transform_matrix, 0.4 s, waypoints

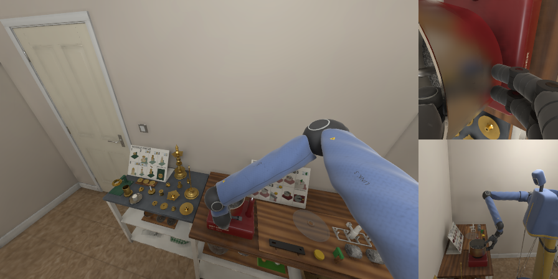R 624 108 988, 55 4 -84, -83 -9 -55, 2, tips 0 -11 175, 15 13 179, -15 14 179. Base. Camera 146 30 1763, 81 30 -50, 34 -94 0
matrix: 0.093 -0.831 0.549 0.624 -0.995 -0.088 0.036 0.108 0.018 -0.549 -0.835 0.988; gripper: 0.002; thumb: 0.000 -0.011 0.175; index: 0.015 0.013 0.179; middle: -0.015 0.014 0.179
base: 0.000 0.000 0.000

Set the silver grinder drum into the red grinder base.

matrix: 0.104 -0.804 0.586 0.624 -0.994 -0.092 0.050 0.106 0.014 -0.588 -0.809 0.990; gripper: 0.000; thumb: 0.000 0.016 0.159; index: 0.015 -0.013 0.166; middle: -0.015 -0.012 0.166
base: 0.000 0.001 0.001
